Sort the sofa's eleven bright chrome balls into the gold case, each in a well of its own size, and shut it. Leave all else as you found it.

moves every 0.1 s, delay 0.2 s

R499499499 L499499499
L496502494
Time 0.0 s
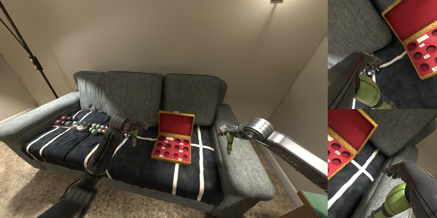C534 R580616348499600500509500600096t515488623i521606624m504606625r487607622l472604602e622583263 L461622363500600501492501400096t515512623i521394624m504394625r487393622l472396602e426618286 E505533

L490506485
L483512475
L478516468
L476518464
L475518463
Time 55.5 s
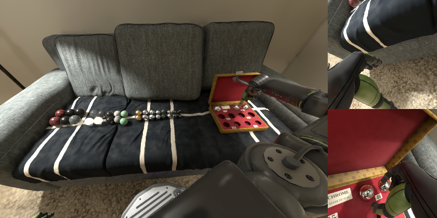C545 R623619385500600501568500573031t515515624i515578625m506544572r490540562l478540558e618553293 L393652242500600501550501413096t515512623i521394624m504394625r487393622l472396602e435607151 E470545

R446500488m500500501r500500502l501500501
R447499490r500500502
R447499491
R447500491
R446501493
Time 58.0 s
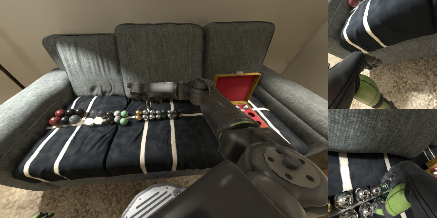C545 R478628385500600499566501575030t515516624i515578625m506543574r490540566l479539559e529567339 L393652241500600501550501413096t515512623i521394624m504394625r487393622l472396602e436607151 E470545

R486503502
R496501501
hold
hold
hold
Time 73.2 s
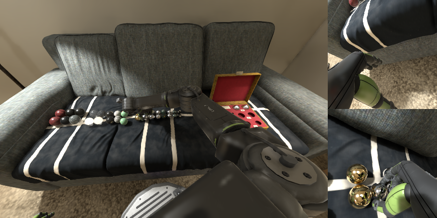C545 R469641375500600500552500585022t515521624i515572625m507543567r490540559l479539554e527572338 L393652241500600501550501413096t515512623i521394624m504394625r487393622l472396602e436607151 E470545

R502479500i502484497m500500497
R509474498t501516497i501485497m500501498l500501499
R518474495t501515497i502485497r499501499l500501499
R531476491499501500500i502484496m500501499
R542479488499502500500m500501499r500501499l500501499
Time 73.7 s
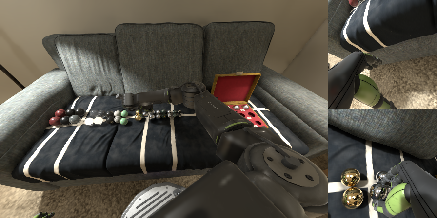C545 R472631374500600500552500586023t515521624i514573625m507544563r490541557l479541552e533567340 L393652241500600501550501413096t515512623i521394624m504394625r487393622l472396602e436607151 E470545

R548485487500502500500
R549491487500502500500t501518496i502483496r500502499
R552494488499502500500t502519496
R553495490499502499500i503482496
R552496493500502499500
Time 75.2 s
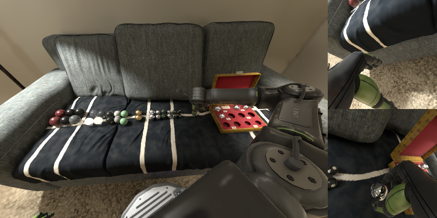C545 R555621366500600500562500579023t515521624i514572625m507545562r490543556l478542551e606556313 L393652241500600501550501413096t515512623i521394624m504394625r487393622l472396602e435607151 E470545

R552497504
R551497504500502500500t501518496
R552497504500502500500
R551497504500503500500e513498472
R551498504500503499500e510499474
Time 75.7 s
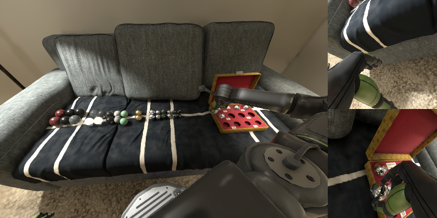C545 R584620369500600500565500576023t515521624i515573625m507545562r490543556l478542551e617553294 L393652242500600501550501413096t515512623i521394624m504394625r487393622l472396602e435607151 E470545

R549503504500502499500e507500480
R545509504
R536512503
R524512502
R511507501
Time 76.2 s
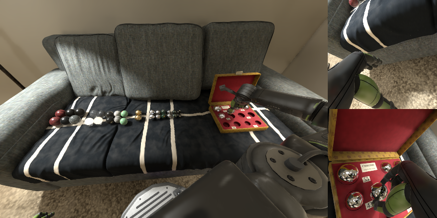C545 R609623370500600499567500574023t515521624i515573625m507545562r490543556l478542551e621552285 L393652242500600501550501413096t515512623i521394624m504394625r487393622l472396602e435607151 E470545

hold
R499499500
hold
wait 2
R498498500
R497498500
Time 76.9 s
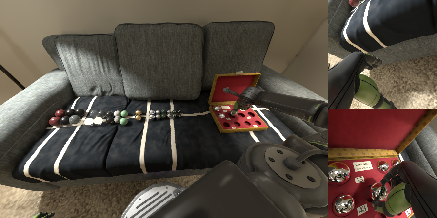C545 R612626371500600500567500574023t515521624i515573625m507545562r490543556l478542551e621552285 L393652242500600501550501413096t515512623i521394624m504394625r487393622l472396602e435607151 E470545

hold
hold
hold
R500505501
R501511501
R501511501
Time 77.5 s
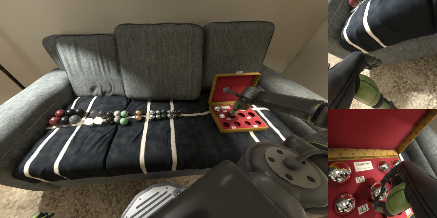C545 R612626371500600500567500574023t515521624i515573625m507545562r490543556l478542551e620552285 L393652242500600501550501413096t515512623i521394624m504394625r487393622l472396602e435607151 E470545

R500509501
R500508501
R499506501t501514497i502487497
R499503500t500505499i500495499
Rt500499500i500501500
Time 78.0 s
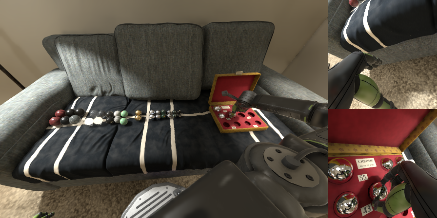C545 R612632371500600500567500574023t515521624i515573625m507545562r490543556l478542551e620552287 L393652242500600501550501413096t515512623i521394624m504394625r487393622l472396602e435607151 E470545

Rt500497500i500503500
Rt500496500i500505500
R500500500i500504500
Ri500503500
Ri500502500
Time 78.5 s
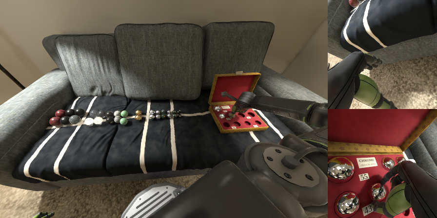C545 R612632371500600500567500574029t515517624i515576625m507545562r490543556l478542551e620552288 L393652242500600501550501413096t515512623i521394624m504394625r487393622l472396602e435607151 E470545

Ri500503500
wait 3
R497486500
R492474501
R477471503500500501500i500499500m500499505r500499502l500499501
R462476505m500499506r500498506l501498505
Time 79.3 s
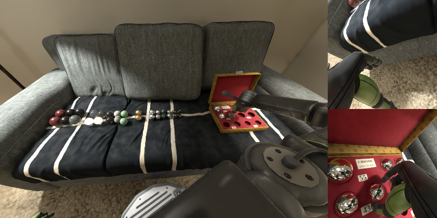C545 R611627371500600500567500574032t515515624i515579625m507545562r490543556l478542551e620552286 L393652242500600501550501413096t515512623i521394624m504394625r487393622l472396602e435607151 E470545

R452486506500501500500m500500506r500499505l500498504
R447496506m500500506r500499503l501499506
R446502506m500500505r500498504l500499504
R446503506499501500500m500499504l501499504
R446502506t500501500r500499503l500500502
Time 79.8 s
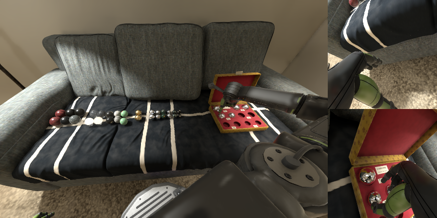C545 R586621374500600500568500573031t515515624i515578625m507544572r490540562l479539557e616553298 L393652242500600501550501413096t515512623i521394624m504394625r487393622l472396602e435607151 E470545

R445502507500501500500
R446503507m500500501r500501501
R446503506r500501501e469503537
R446503506e464501536
R447501507500501500500e462503533
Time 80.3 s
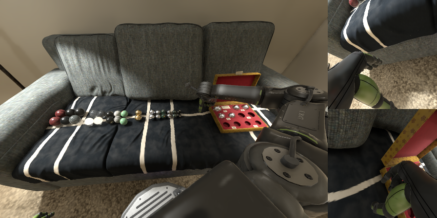C545 R556624377499600500569501572030t515516624i515578625m507543574r490540565l478539559e601557318 L393652241500600501550501413096t515512623i521394624m504394625r487393622l472396602e435607151 E470545

R446503506e458507531
R446503506500501500500
R446503506
R447503506
R447503506
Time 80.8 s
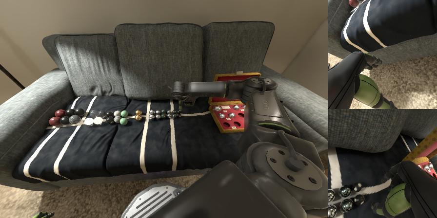C545 R527625381499600500570501571030t515516624i515578625m507543574r490540566l478539559e578560334 L393652241500600501550501413096t515512623i521394624m504394625r487393622l472396602e436607151 E470545

R446503506500501500500
R446503506
R447504506500501500500
R448505506
R451506505
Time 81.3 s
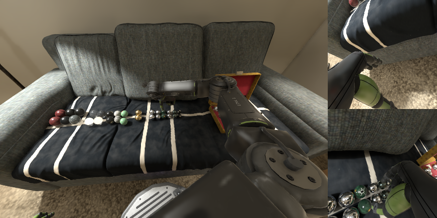C545 R498627384500600499571501570030t515516624i515578625m507543574r490540566l478539559e550564341 L393652241500600501550501413096t515512623i521394624m504394625r487393622l472396602e436607151 E470545

R459506504
R471505503
R485503502501501501500
hold
R500500501
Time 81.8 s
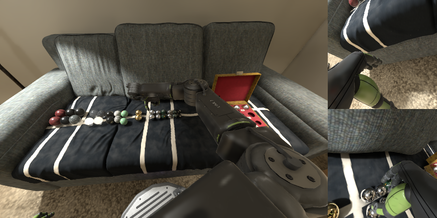C545 R479630386500600499572501570030t515516624i515578625m507543574r490540566l478539559e531566340 L393652241500600501550501413096t515512623i521394624m504394625r487393622l472396602e436607151 E470545

hold
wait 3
R502500500
R502500501
R502500501
hold
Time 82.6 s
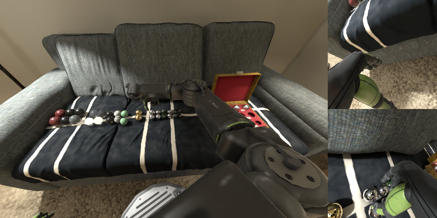C545 R480630386499600500572501569030t515516624i515578625m507543574r490540566l478539559e531566340 L393652241500600501550501413096t515512623i521394624m504394625r487393622l472396602e436607151 E470545

hold
hold
R499508500500499499500
R499516501
R499519501
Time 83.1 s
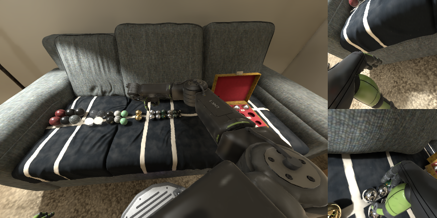C545 R480631386500600500572500570030t515516624i515578625m507543574r490540566l478539559e530567340 L393652241500600501550501413096t515512623i521394624m504394625r487393622l472396602e436607151 E470545

R500518501
R500516500
R500512500500500500500
R500507500
hold
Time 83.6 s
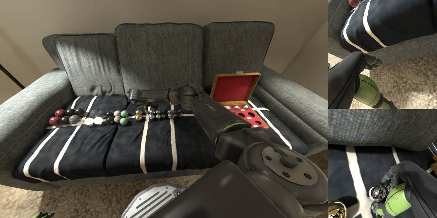C545 R479641386500600500571500570030t515516624i515578625m507543574r490540566l478539559e528571339 L393652241500600501550501413096t515512623i521394624m504394625r487393622l472396602e436607151 E470545

hold
Rt500505500i500495500
hold
hold
Rt500504500i500496500
R501500500t500499500i500499500
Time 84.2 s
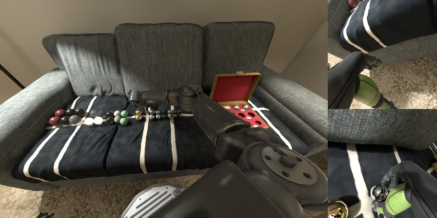C545 R479641386500600500571500570024t515520624i515574625m507543574r490540566l478539559e528572338 L393652241500600501550501413096t515512623i521394624m504394625r487393622l472396602e436607151 E470545

Rt501514497i502486497m500500498r500500499l501500499
Rt502528492i504472492m500500497r500500497l501500497
Rt503537486i505465486m500500497
Rt503535487i504467487m500500497r500500497
Rt504534488i504468488m500500497r500500497l500500498
Rt505532489m500500497l500500498
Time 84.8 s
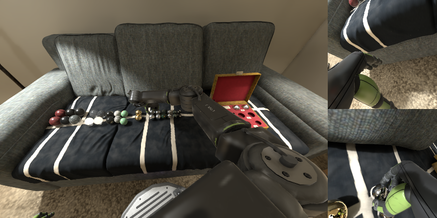C545 R480641386500600500571500570020t514523624i518571625m507543571r490540563l479539557e528572338 L393652241500600501550501413096t515512623i521394624m504394625r487393622l472396602e436607151 E470545

Rt512531489i489468486m500500497r500500497l500501498
Rt517533487i485466483m500500497r500500497l501501498
R500498500t520533487i489464482m500500497l500501498
R500490500t518533488i498468487m500500497r500501498l500501498
R501480500t510527491i500476492m500500497l500501498
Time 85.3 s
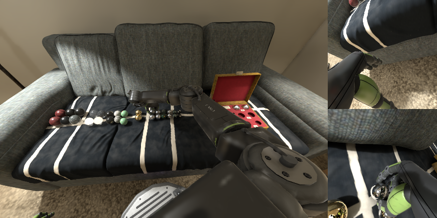C545 R480641386500600500571500570019t511523624i520570625m507544567r491540559l479540554e528572339 L393652241500600501550501413096t515512623i521394624m504394625r487393622l472396602e436607151 E470545

R508474496t499519495i500485496m500501498r499501498
R516475492t493513498i500489498r499501499l500501499
R528478486t491510499i501492499m500501499
R538482480t492509499i501492499r500502499
R544487476500499500500t496509498
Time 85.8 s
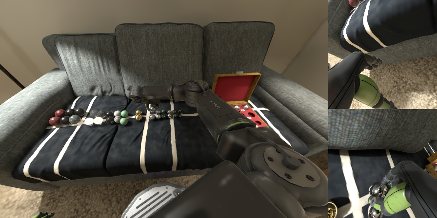C545 R484630384500600500571500570021t523522624i514571625m507544563r490541556l478542551e539565341 L393652241500600501550501413096t515512623i521394624m504394625r487393622l472396602e436607151 E470545

R545491476t499508498i501492498
R547493476499499499500
R547495478t500510498i502490498
R549496483t500516497i502485497m500500501
R550497488t501523494i504478494
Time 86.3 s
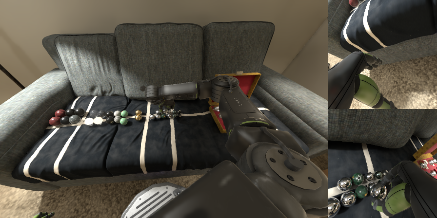C545 R508625371500600500570500571022t517521624i514572625m507545562r490543556l478542551e566562339 L393652241500600501550501413096t515512623i521394624m504394625r487393622l472396602e436607151 E470545

R551497493499499500500
R551497497i503477494
R552497500t500521494i503478494m500500499
R551497503500499499500i503479495
R551498504t499520495i503480495
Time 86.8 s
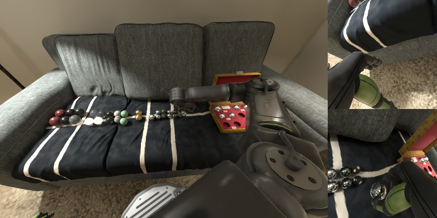C545 R536623366500600500570500572021t517522624i514572625m507545563r490543556l478542551e592558326 L393652241500600501550501413096t515512623i521394624m504394625r487393622l472396602e435607151 E470545

R551498504t500519495i503481495
R552497504t500518496
R551497504500499500500t500517496i502482496
R550497504t500516496i501483496
R552497504
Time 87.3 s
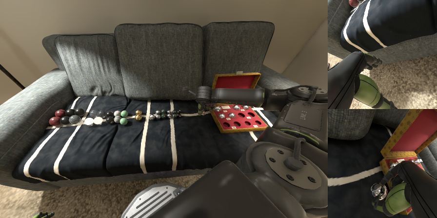C545 R564622367501600500569500573021t516522624i516572625m507545562r490543556l478542551e610555307 L393652241500600501550501413096t515512623i521394624m504394625r487393622l472396602e435607151 E470545

R551497504t501515496
R551497504500499500500t501515497i503484497e515497469
R550497504i503485497e512499470
R551497504t500515497i502484497
R551497504500499500500
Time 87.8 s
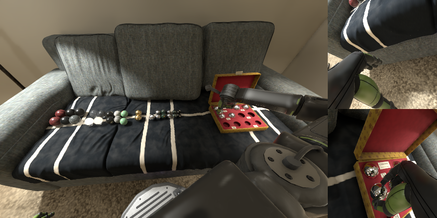C545 R593621369500600500567500574021t516522624i515572625m507545562r490543556l478542551e619553289 L393652242500600501550501413096t515512623i521394624m504394625r487393622l472396602e435607151 E470545

R551497504
R549502504t500513497i502486497e504499486
R545509503t500512498i502488498e502501492
R534513503t500510498i502490498e501502497
R524512501t500509498e500501500
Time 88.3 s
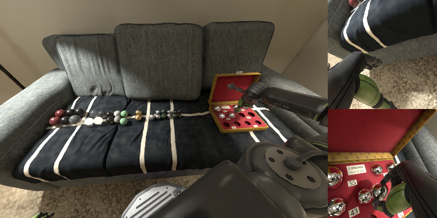C545 R620621371500600499567501575022t515522624i514572626m507545562r490543556l478542551e621552281 L393652242500600501550501413096t515512623i521394624m504394625r487393622l472396602e435607151 E470545

R511506501i501491498
Rm500500501
Rt501512498i501489498
Rt502515497i502485497
Rt501517496i502484496
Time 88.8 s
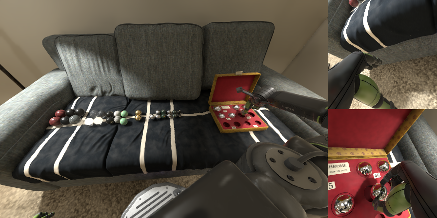C545 R629626372500600500567500575022t515521624i515572626m507545563r490543556l478542551e621552282 L393652242500600501550501413096t515512623i521394624m504394625r487393622l472396602e435607151 E470545

Rm500500499
R498499500t501516497
R497499500
hold
R499498501
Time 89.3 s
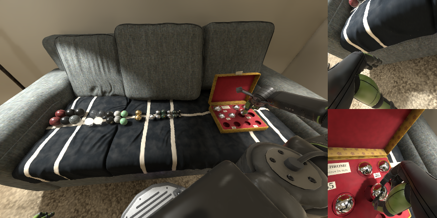C545 R629626372500600500567500575022t515521624i515571625m507545562r490543556l478542551e621552282 L393652242500600501550501413096t515512623i521394624m504394625r487393622l472396602e435607151 E470545

Rt501515497i502487497
Rt501514497
R500503501t501513497i501488497
R501510502i501488497
R501514502t501514497i501487497
R500513502t501516497i502485497
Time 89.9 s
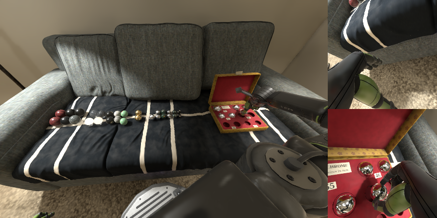C545 R629628372500600500567500575022t515522624i514572625m507545562r490543556l478542551e621552283 L393652242500600501550501413096t515512623i521394624m504394625r487393622l472396602e435607151 E470545

R499508500t500508499i501492499
R499503500t499500500i500501500
Rt500498500i500502500
Rt500496500i500505500
hold
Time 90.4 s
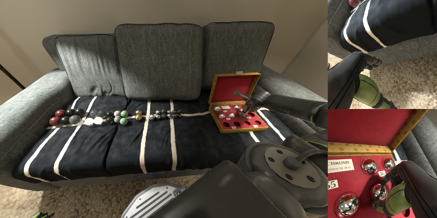C545 R629632373500600500567500575024t515520625i514572625m507545562r490543556l478542551e621552285 L393652242500600501550501413096t515512623i521394624m504394625r487393622l472396602e435607151 E470545

hold
hold
Ri500502500
Ri500502500
Ri500502500
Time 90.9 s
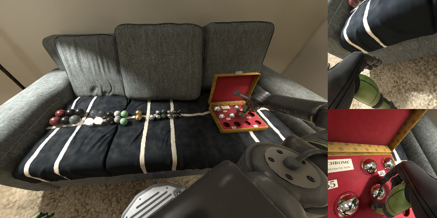C545 R629632373500600500567500575028t515517625i515575625m507545562r490543556l478542551e621552285 L393652242500600501550501413096t515512623i521394624m504394625r487393622l472396602e435607151 E470545

hold
Ri499502500
hold
hold
hold
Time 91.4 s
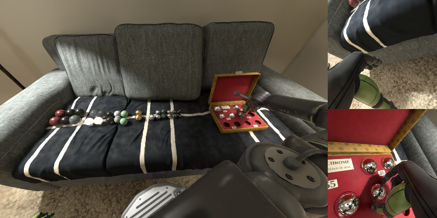C545 R629632373500600500567500575029t515517625i514577625m507545562r490543556l478542551e621552285 L393652242500600501550501413096t515512623i521394624m504394625r487393622l472396602e435607151 E470545

R498487500i500501500
R493475500500499500500
R479471500i501499500m500499505r500499502l500500502
R464475501500498500500t500498500i501501500m500498507r500498506l501498505e501502497
R454486502500497500500m500498508r500499505l501497505e499504504
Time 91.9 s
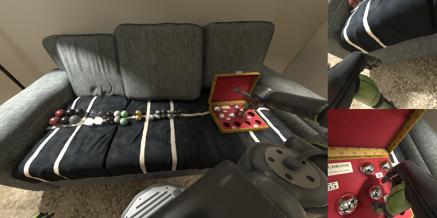C545 R625624372500600500566500575030t515516625i514578625m507544563r490543556l478542551e621551282 L393652242500600501550501413096t515512623i521394624m504394625r487393622l472396602e435607151 E470545

R449496502500497500500m500500506r500499503l501498505
R448501501499497500500m500501505r500498503l500500503
R448502501500497500500r500498503l500500502
R448502501500497500500r500499503l500500502
R449502501500497500500
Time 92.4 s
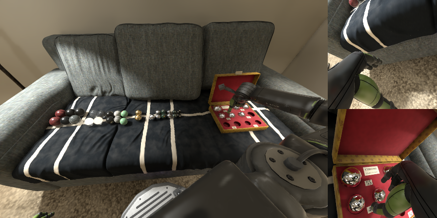C545 R599621373500600500562500579031t515515625i515579625m507543574r490539563l479540558e619552289 L393652242500600501550501413096t515512623i521394624m504394625r487393622l472396602e435607151 E470545

R448502501500497500500r500501502
R448501501500498500500
R448501501500498500500
R448502501499497500500
R449503501499497500500
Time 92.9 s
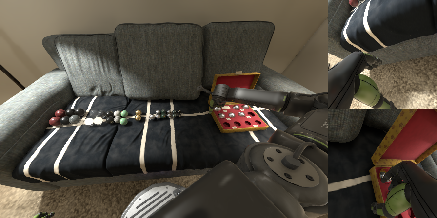C545 R570623374500600501558499581032t515515625i515579625m507544574r490540566l479540559e612555305 L393652242500600501550501413096t515512623i521394624m504394625r487393622l472396602e435607151 E470545

R448502501500497500500e473505534
R448502501500497500500e470503533
R449501502500497500500
R449502501500497500500
R449502501500498500500
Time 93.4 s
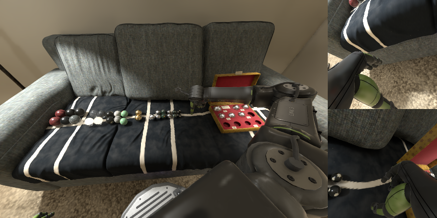C545 R542624374500600500553500585032t515515625i515579625m507544574r490540566l479540559e597558323 L393652241500600501550501413096t515512623i521394624m504394625r487393622l472396602e435607151 E470545

R448502501500498500500
R448502501500497500500
R448503501500497500500
R448503502500497500500
R448503501500497500500
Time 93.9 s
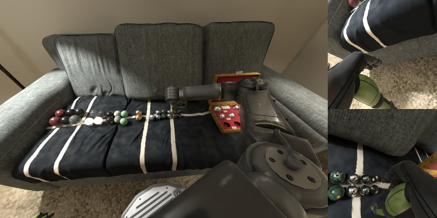C545 R514626375501600500549500587032t515515625i515579625m507544574r490540566l479540559e574562336 L393652241500600501550501413096t515512623i521394624m504394625r487393622l472396602e436607151 E470545

R450503501500497500500e455502511
R451505501500497501500
R453506501500498501500
R462506501500498500500
R472505501
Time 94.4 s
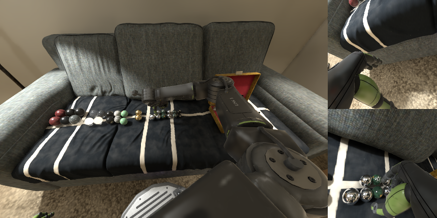C545 R487628375500600500545500589032t515515625i515579625m507544574r490540566l479540559e550564342 L393652241500600501550501413096t515512623i521394624m504394625r487393622l472396602e436607151 E470545

R486503500
R496501500
hold
hold
hold
hold
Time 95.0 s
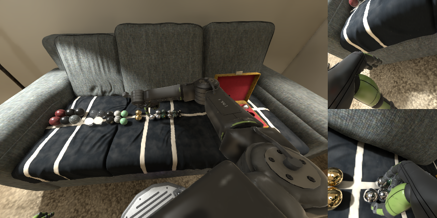C545 R480630375500600500544500590032t515515625i515579625m507544574r490540566l479540559e542565341 L393652241500600501550501413096t515512623i521394624m504394625r487393622l472396602e436607151 E470545

hold
R502500501
hold
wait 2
R500508498
R500516497
